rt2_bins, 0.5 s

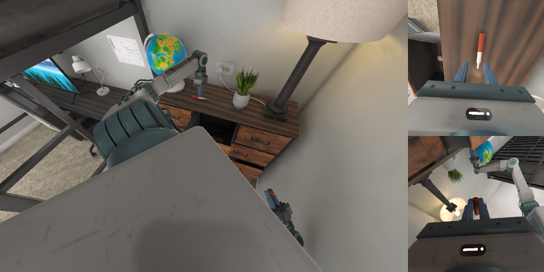R 413 22 990, 12 91 41, -98 5 16, 12. L 482 704 1070, 0 -2 -100, 76 65 -1, 36. Camera 92 64 1640, 31 48 -82, 84 -54 0

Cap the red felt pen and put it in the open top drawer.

0 128 128 128 128 128 128 254 128 130 124 130 128 128 171
